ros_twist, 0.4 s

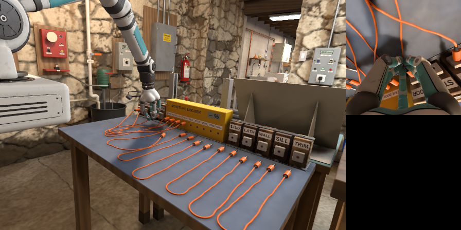R 686 237 803, 16 0 -99, 99 5 16, 10, tips 0 -14 147, 10 -4 146, 9 9 146, -9 9 146, -10 -4 145. Base. Camera 4 -519 1074, 72 65 -24, 68 -74 6

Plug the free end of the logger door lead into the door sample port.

twist: {linear: {x: 0.033, y: -0.001, z: 0.003}, angular: {x: 0.00, y: 0.00, z: 0.00}}
gripper: {position: 0.000}
thumb: {thumb_x: 0.000, thumb_y: 0.010, thumb_z: -0.006}
index: {index_x: -0.014, index_y: 0.004, index_z: -0.011}
middle: {middle_x: -0.007, middle_y: -0.011, middle_z: -0.008}
ring: {ring_x: 0.007, ring_y: -0.010, ring_z: -0.010}
little: {little_x: 0.012, little_y: 0.004, little_z: -0.008}
cmd_vel: {linear: {x: -0.001, y: 0.000}, angular: {z: 0.001}}
